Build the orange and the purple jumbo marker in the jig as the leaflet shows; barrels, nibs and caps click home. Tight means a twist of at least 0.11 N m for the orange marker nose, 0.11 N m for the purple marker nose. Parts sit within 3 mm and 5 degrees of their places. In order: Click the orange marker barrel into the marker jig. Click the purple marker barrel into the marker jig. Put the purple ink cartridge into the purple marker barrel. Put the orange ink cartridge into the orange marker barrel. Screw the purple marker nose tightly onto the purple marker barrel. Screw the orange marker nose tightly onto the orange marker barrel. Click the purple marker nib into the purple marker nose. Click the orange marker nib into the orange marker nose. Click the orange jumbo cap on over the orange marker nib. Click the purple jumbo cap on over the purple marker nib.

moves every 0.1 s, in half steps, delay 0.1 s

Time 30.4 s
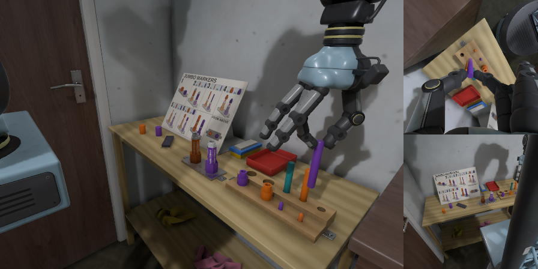C521 R560540356500600500400500497011t500481675i530607671m500515678r470604672e479406310

R402466581
R411478598
R417490606
R422496610
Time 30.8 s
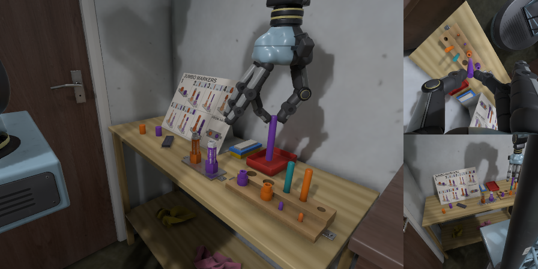C521 R540533373500600500400500497011t500481675i530603674m500515678r470598675e464397317

R421500609
R417500607
R412500599
R413502590
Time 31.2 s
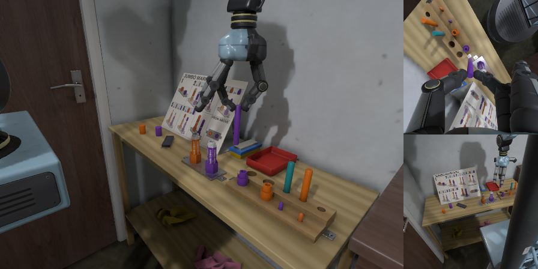C521 R523533395500600499400500497011t500481675i530603673m500515678r470598675e460395326

R429506567
R450510544
R475506522
hold
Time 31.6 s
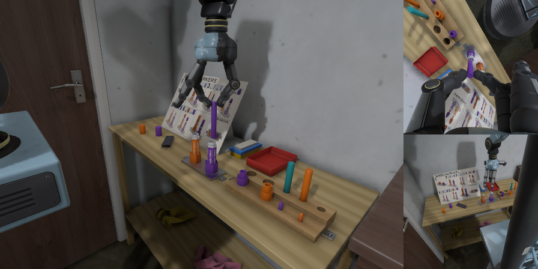C521 R509534408500600499400500497011t500481675i530603673m500515678r470598675e457395333

hold
hold
hold
hold
R502506501
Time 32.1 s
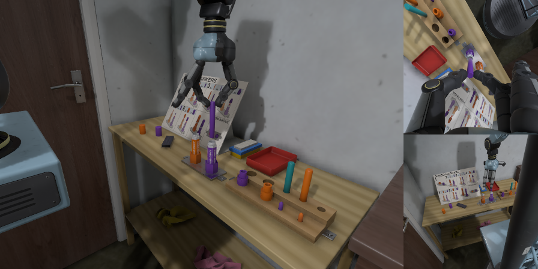C521 R509534408500600500400500497011t500481675i530603673m500515678r470598675e457395333

R503510499
R503512499
R501512498
R500514500
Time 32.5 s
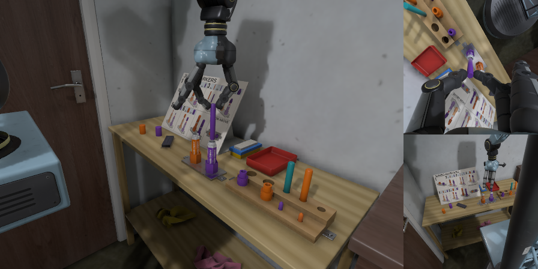C521 R510536409500600500400500497011t500481675i530603673m500515678r470598675e458395333

R500516500
R500520500
R498526499
R500536500
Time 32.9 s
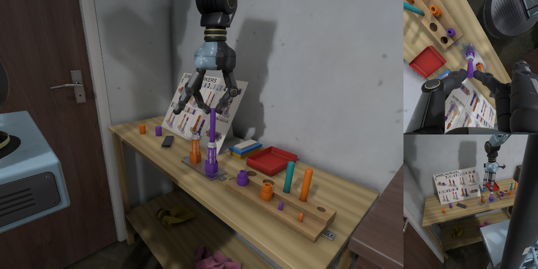C521 R510540409500600500400500497011t500481675i530603673m500515678r470598675e461396334

R500546500
R500556500
R500560500
R500558500
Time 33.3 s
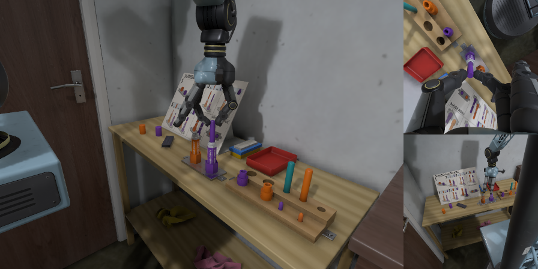C521 R510550409499600500400499497011t500481675i530603673m500515678r470598675e467400337

R500552500
R498538499500500500500
R500528500
R500516500
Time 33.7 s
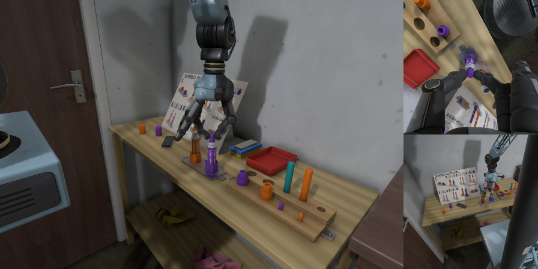C521 R510560409499600500400499497011t500481675i530603673m500515678r470598675e474404340

R500510500
hold
hold
hold
Rt500504499i500503498m500493498
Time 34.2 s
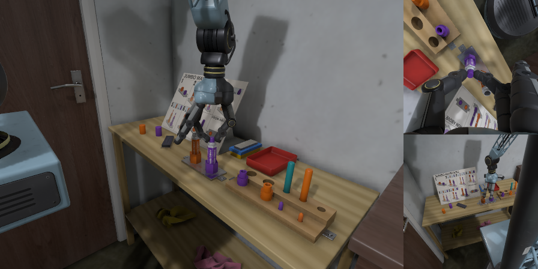C521 R510562409499600500400499497011t500481675i530603673m500515678r470598675e475405342

R498500499t500501500i500501500m500499500
Rt500499500m500501500
R500498500
R502494501t500499499m500501499
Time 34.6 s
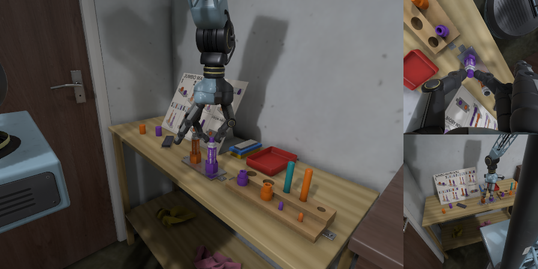C521 R509562408499600500400499497014t500479676i530603673m500517679r470598675e475405341

R502488501t500499500r500502499
R500476500t500494500i500503498m500506500r500505497
R502464497t500493500i500512492m500508500r500515491
R518462485t500494500i500516488m500506500r500519487
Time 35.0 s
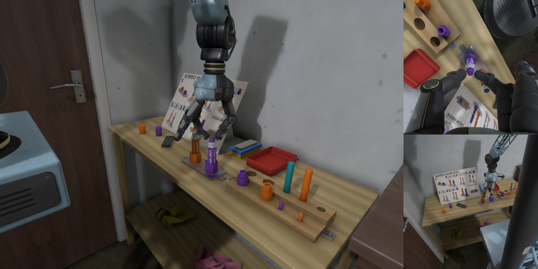C521 R510559409499600500400499497020t500477676i530605672m500520678r470601674e474404340

R540468468500498500500t500498500i500515488r500516489
R564482448500496500500i500510492r500513490
R582492433500494500500i500508493r500508493
R591498426500494500500r500506495
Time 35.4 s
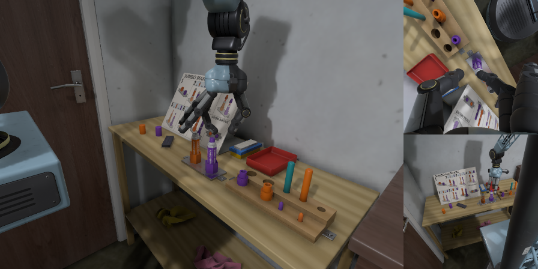C521 R519553401500600500400500495028t500473676i530618663m500524678r470620661e472402334

R594500426500494500500i500505496
R595500424498494499500i500505496
R595500424498492499500
R592502425498492499500
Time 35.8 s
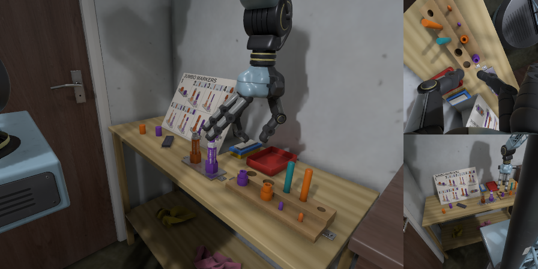C521 R539553385499600500401499490028t500473676i530623659m500524678r470625657e479405325

R591502426501494498500i500502498
R588502427501496498500
R582506433499496497500
R562514451
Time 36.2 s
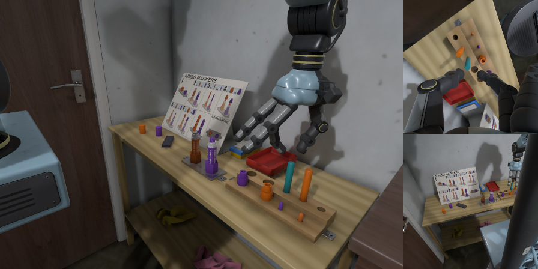C521 R558553370499600500401499485028t500473676i530623659m500524678r470625657e486411316

R537520469498498499500i500503497
R517514487
R505506496
hold
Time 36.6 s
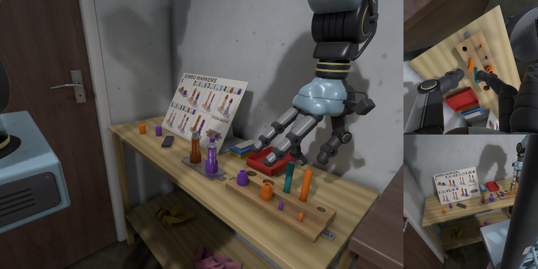C521 R566556364499600500401499484028t500473676i530622659m500524678r470625657e492415312

hold
hold
R498514499
R497528498
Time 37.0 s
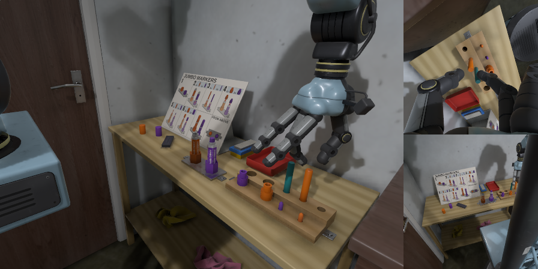C521 R566556364500600500401500484028t500473676i530622659m500524678r470625657e492415312

R498538499
R500534500
R497522501
hold
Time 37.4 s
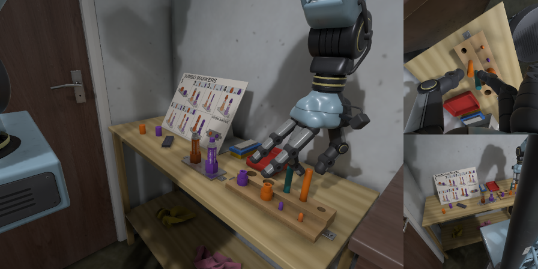C521 R565564364500600500401500484028t500473676i530622659m500524678r470625657e495418313

hold
hold
Rt500501500i500502498m500499500
Rt500505500m500495500
hold
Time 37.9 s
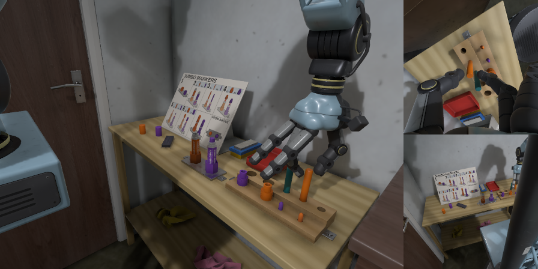C521 R565564364500600500401500484027t500474676i530622659m500524678r470625657e495418313

Ri500503497
Rt500505500m500495500
hold
Rt500504500m500495500
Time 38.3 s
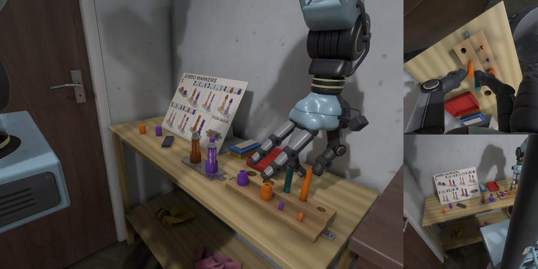C521 R565564364500600500401500484016t500479676i530621660m500518678r470625657e495418313

Rt500499500m500499500
Rt500503499i500503497m500495498r500498502
Rt500506498i500499501m500490496r500494505
R500498500t500509497i500495504m500487495r500493506
R500484500i500492506m500488495r500493506
R500462500t500509497i500492506m500488495r500492506
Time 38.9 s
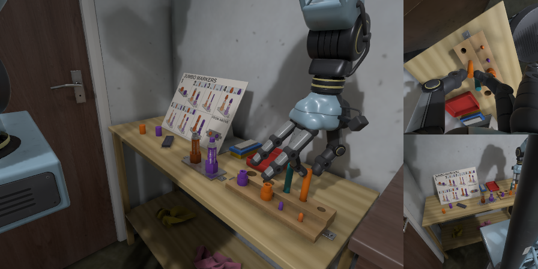C521 R565564364500600500401500484012t500481676i530619662m500516678r470620661e495418313

R492434498i500492506r500492506
R480412495i500492505r500492506
R453400497i500494504r500492505
R426402507i500498501r500493505
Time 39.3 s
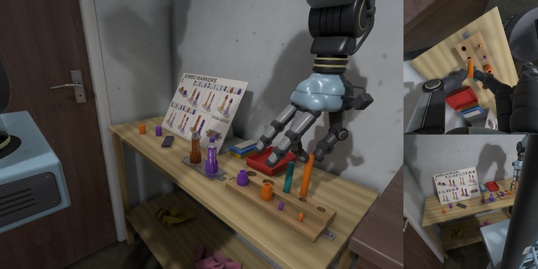C521 R564551364500600500401500484011t500481676i530609669m500516678r470612667e487412312

R407418530i500496502r500497502
R401436552i500497502r500497502
R403456572i500496502r500501499
R406470586i500496502
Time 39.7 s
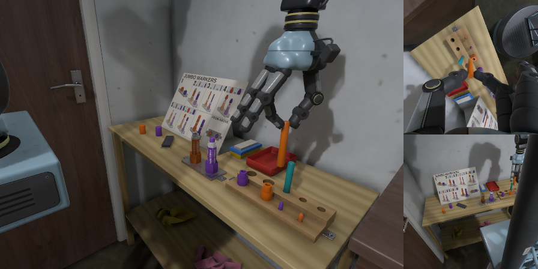C521 R546534369501600500401501484011t500481676i530604672m500516678r470605672e467399314

R412482599i500498501
R419492608i500497501
R421498609
R422500607
